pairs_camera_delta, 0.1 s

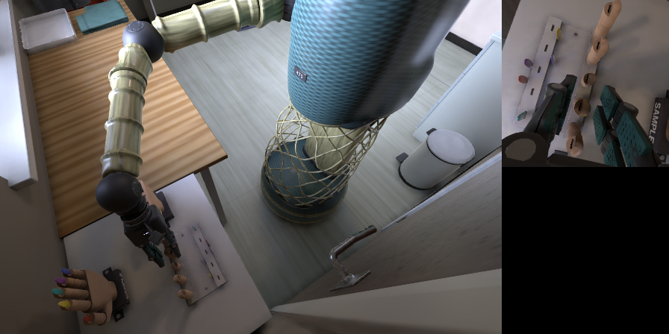R -230 232 645, 22 77 60, -86 45 -25, 35. Base. Camera 759, -2 -52 -86

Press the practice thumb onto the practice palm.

position x=-1 y=+6 z=+10 rotation rx=-0.1 ry=+0.0 rz=+0.1
